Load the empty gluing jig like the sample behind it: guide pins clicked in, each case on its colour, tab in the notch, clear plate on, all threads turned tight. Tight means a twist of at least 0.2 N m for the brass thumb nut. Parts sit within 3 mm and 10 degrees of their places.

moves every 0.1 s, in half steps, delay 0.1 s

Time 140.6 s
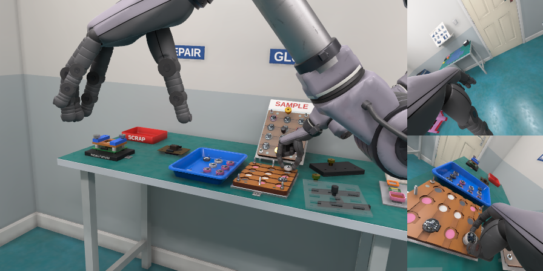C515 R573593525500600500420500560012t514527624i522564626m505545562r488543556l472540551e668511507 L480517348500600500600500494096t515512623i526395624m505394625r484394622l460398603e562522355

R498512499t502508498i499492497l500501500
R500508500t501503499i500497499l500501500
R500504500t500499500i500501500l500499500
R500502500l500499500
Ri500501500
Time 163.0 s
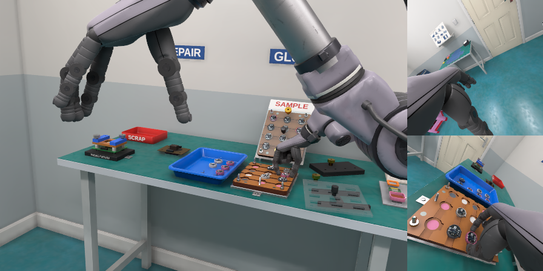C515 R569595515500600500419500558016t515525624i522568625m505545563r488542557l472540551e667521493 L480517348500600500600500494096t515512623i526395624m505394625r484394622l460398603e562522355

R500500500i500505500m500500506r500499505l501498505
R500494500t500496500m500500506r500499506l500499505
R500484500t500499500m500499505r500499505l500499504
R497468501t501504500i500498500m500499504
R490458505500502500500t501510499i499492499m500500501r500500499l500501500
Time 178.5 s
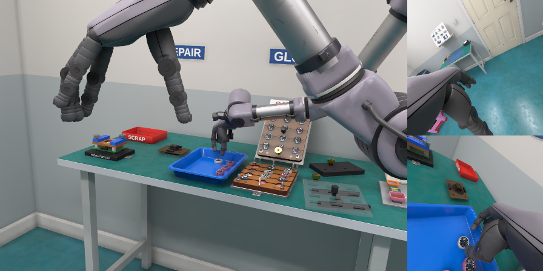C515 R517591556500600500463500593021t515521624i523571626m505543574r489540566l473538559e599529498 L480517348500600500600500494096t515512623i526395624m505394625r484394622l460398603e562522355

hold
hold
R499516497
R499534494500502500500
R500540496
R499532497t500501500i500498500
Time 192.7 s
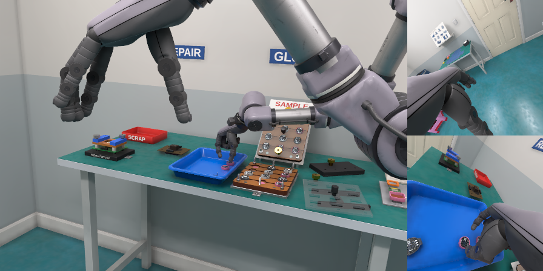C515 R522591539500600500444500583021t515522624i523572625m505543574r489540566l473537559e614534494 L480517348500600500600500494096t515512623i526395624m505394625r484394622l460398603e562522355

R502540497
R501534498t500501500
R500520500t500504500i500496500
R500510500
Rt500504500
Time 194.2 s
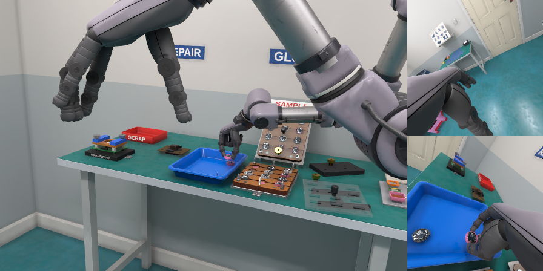C515 R527586532500600501434499575011t514528624i522565626m505543570r489540561l473537556e623534494 L480517348500600500600500494096t515512623i526395624m505394625r484394622l460398603e562522355

R562498409498480499500t502511498i499489497m500500497r500500497l500500498
R560502408498480499500m500500497l500501498
R560502408498480499500t502511497m500500497r500501497l500501498
R561504411498480499500
R552510424500484500500m500500497r500501498l500501498
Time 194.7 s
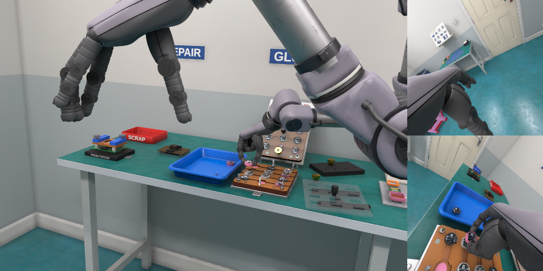C515 R541586511500600501423500564011t514529624i522565626m505543566r488541558l473538553e639536484 L480517348500600500600500494096t515512623i526395624m505394625r484394622l460398603e562522355

R539520442500486500500
R521528466
R510530485m500502499r500502499l500501499
R502520497
R501508498
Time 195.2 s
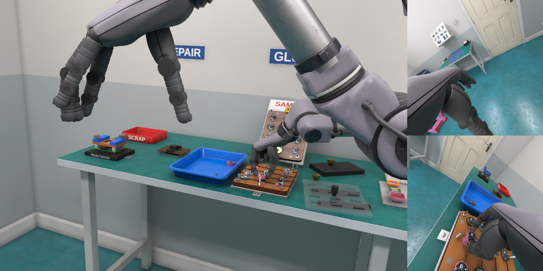C515 R548591500500600501418500558011t514529624i522565626m505544563r488542556l472540551e648536472 L480517348500600500600500494096t515512623i526395624m505394625r484394622l460398603e562522355

hold
R500500500
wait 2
R498506499500502500500
R499512497
R499514497500502500500
R501514498t502508498i499492497
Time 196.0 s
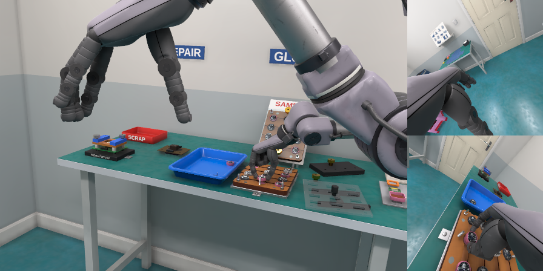C515 R548593500500600500419500558012t514529624i522565626m505545563r488543556l472540551e648537471 L480517348500600500600500494096t515512623i526395624m505394625r484394622l460398603e562522355

R500508500t501503499i500497499
R500506500t500499500i500501500
hold
Rt500499500i500501500
hold
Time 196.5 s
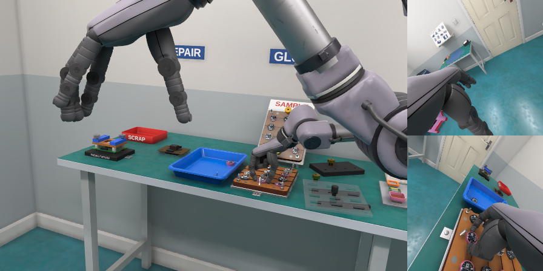C515 R548595500500600501419500559014t514527624i522566626m505545563r488543556l472540551e647537470 L480517348500600500600500494096t515512623i526395624m505394625r484394622l460398603e562522355

Rt500497500i500504500
Rt501495500i501506500m500499503r500499503l500499502
Rt501494500i501507500m500498507r500498506l501498505
R500500500t501495500m500498507r500497507l501498506
R500492500t501496500m500499507r500498506l500499505
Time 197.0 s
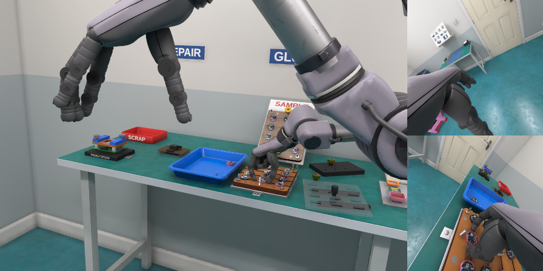C515 R548595500500600501419500559020t514523624i523571625m505544566r488542558l473539553e647537470 L480517348500600500600500494096t515512623i526395624m505394625r484394622l460398603e562522355

R500484500t501500500m500500506r500499505l500500504
R498470503500504500500t501506500i499495500m500500503r500500502l500500502
R495458511500506500500t501512499i499490499m500501498r500501498l500500499
R483460542500510500500t500500501i500500501m500500501r500500501l500500501
R471472574500514500500i500502500
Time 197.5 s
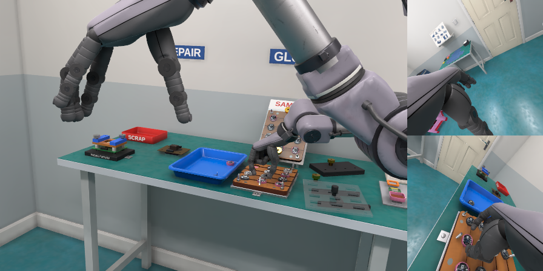C515 R548589501500600501420500560016t515525624i522569625m505543573r489540564l473538558e648537472 L480517348500600500600500494096t515512623i526395624m505394625r484394622l460398603e562522355

R462486599500514500500
R459494604500514500500t500497500
R460498602500514500500
R459500604500514500500
R460498602500514500500
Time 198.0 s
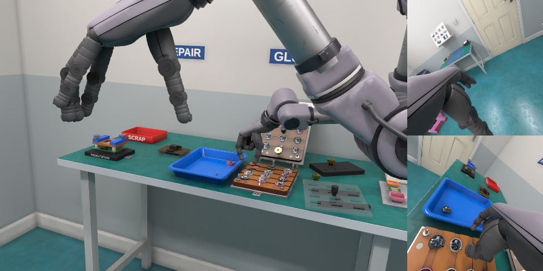C515 R539586524500600500428500570021t515521625i523571625m505543574r489540566l473538559e637533494 L480517348500600500600500494096t515512623i526395624m505394625r484394622l460398603e562522355

R461500600502514501500
R464506588502514501500
R471514574502512501500
R482522548
R491528522
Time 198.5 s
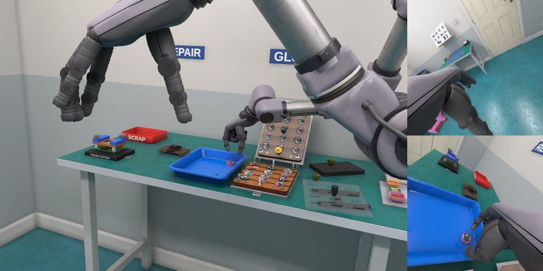C515 R529587548500600500437500578021t515521625i523571625m505543574r489540566l473538559e623529505 L480517348500600500600500494096t515512623i526395624m505394625r484394622l460398603e562522355

R497522505
hold
hold
hold
hold
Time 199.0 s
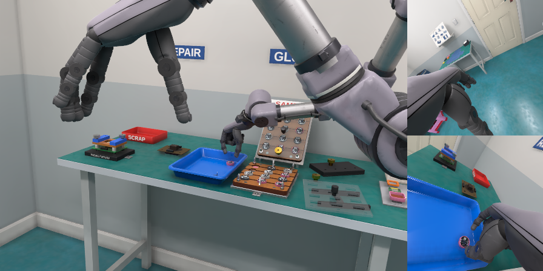C515 R528591551500600500438500578021t515521625i523571625m505543574r489540566l473538559e619529504 L480517348500600500600500494096t515512623i526395624m505394625r484394622l460398603e562522355

hold
hold
R501518498
R499534497500498500500
R499540497
R498532499500498500500t500503500i500499500
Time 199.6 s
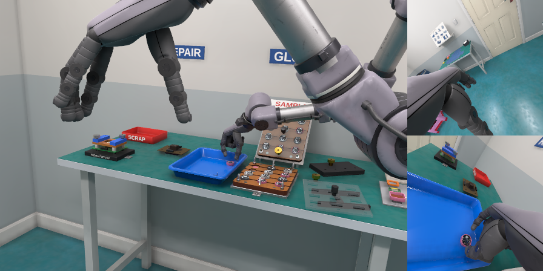C515 R528595551500600500437500578021t515521625i523571625m505543574r489540566l473538559e618530501 L480517348500600500600500494096t515512623i526395624m505394625r484394622l460398603e562522355

R499520502t500506500i500496500
R500510500t500506500
Rt500505500i500496500
Rt500505500i500496500
Rt500505500i500496500
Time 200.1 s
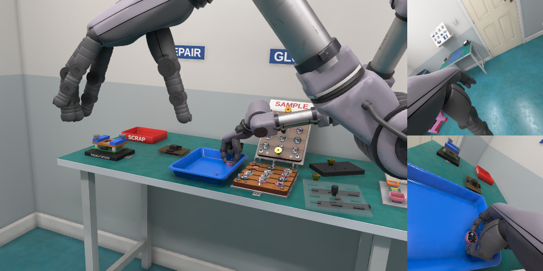C515 R528599551500600500437500577013t515527625i522568625m505543574r489540566l473538559e616531500 L480517348500600500600500494096t515512623i526395624m505394625r484394622l460398603e562522355

Rt500503499i500498499
R502498501t501507498i500494498m500500498r500500498l500500498
R502480501500498500500t501510497i499491497m500500497r500500497
R503460499500494500500m500500497l500500497
R516440489500484500500t501510497i499490497m500500497r500500497
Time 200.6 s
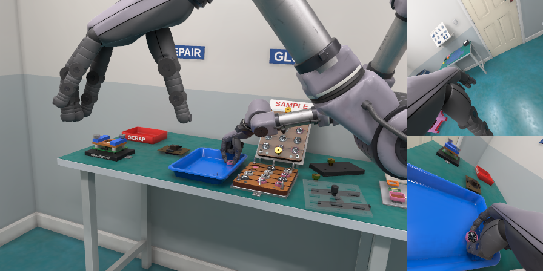C515 R528598551500600500436500577011t515529624i522566625m505543573r489540564l473538558e617531501 L480517348500600500600500494096t515512623i526395624m505394625r484394622l460398603e562522355

R535434475500476500500i499489497m500500497r500500497l500500498
R564454455498474499500t502510497m500500497l500500498
R579484441498476499500m500500497r500500497l500500498
R578508440498478499500m500500497l500500498
R562520454498482499500m500500497r500501497l500501498
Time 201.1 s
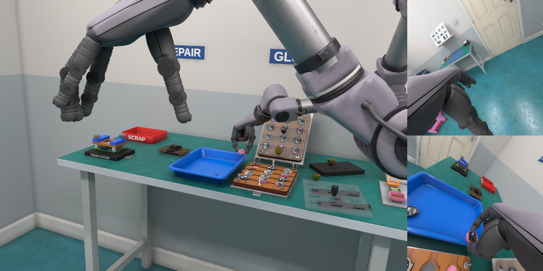C515 R539586543500600501423500564010t514530624i522566625m505543568r489540560l473538555e638523510 L480517348500600500600500494096t515512623i526395624m505394625r484394622l460398603e562522355

R536528473
R517532487500496500500m500500497r500501498l500501498
R506522494
R501508498
R501502503498500499500t503510497m500501499r500501499l500501499
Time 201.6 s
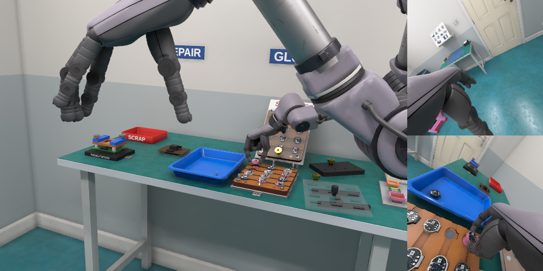C515 R548592536500600501418500558010t514530624i522566625m505543564r488541557l473539552e646523508 L480517348500600500600500494096t515512623i526395624m505394625r484394622l460398603e562522355

hold
hold
hold
R502506497500502500500
R501512494
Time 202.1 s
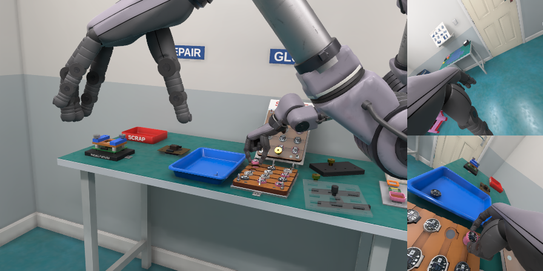C515 R548592536501600500418501558010t515530624i522566625m505544563r488542556l472540551e646522508 L480517348500600500600500494096t515512623i526395624m505394625r484394622l460398603e562522355

R501514494500502500500
R499512497t502508498i499492498m500501500r500501500
R500508500t501503500i500497500m500501500
R500506500t500499500i500501500m500499500r500499500
Rm500499500r500499500
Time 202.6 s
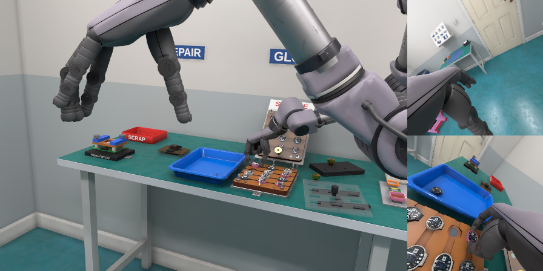C515 R548595535501600500419501559011t515529624i522566625m505545563r488543556l472540551e646525505 L480517348500600500600500494096t515512623i526395624m505394625r484394622l460398603e562522355

Rt500499500i500501500
Ri500501500
Rt500497500i500504500
Rt500497500
Rt500496500i500504500
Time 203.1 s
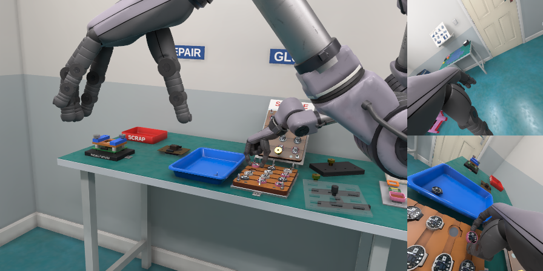C515 R548595535501600500419500559014t514527624i522568625m505544563r488542556l472540551e646525505 L480517348500600500600500494096t515512623i526395624m505394625r484394622l460398603e562522355

Ri500503500
R500498500t501498500
R500492500
R498480499500498500500i500499500
R497466498500492500500i500497500
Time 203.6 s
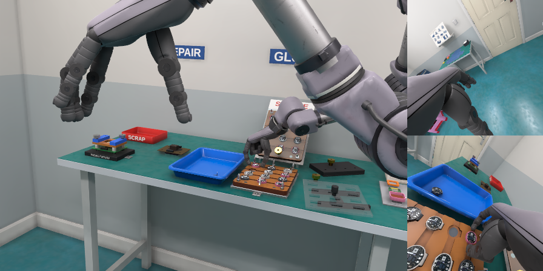C515 R548594535500600500419501559019t515524624i523572625m505544563r488542556l472540551e646524505 L480517348500600500600500494096t515512623i526395624m505394625r484394622l460398603e562522355

R485458493500484500500t500498500i500498500m500499505r500499504l500499504
R459464479500474500500m500500506r500498506
R429476463500466500500i500501500m500500506r500498506l500499505
R410488451500464500500i500501501m500500506r500499506l500499504
R407496449500464500500m500500505r500500504l500499504
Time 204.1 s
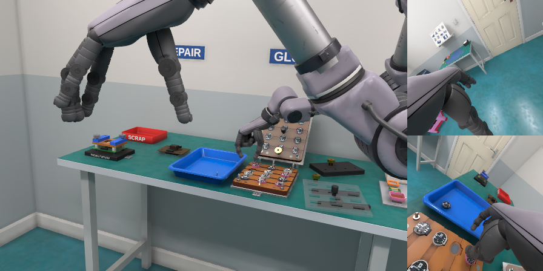C515 R538586530500600500408500540020t515522624i523570625m505544569r489540562l473539556e642523508 L480517348500600500600500494096t515512623i526395624m505394625r484394622l460398603e562522355

R405500448500464500500m500500504
R407502449500466500500r500501502
R417506455499468502500r500500501
R435514464499474502500
R462524481500486500500
